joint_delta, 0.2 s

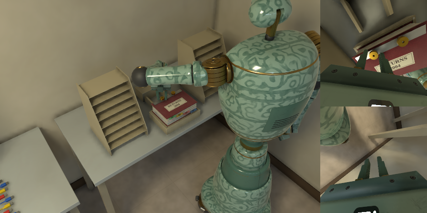R joints 13 33 -112 64 -29 -59 -111, 134 -280 591, 52 1 -85, 85 1 52, 22. L joints 80 64 -107 103 -124 75 -4, 401 360 916, -1 0 -100, -43 -90 0, 34. Torso joints 426. Base. Camera -808 738 2041, 70 -21 -69, -34 -94 -6

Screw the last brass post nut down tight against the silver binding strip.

R500501500501500499499500 L466506543501486515774500
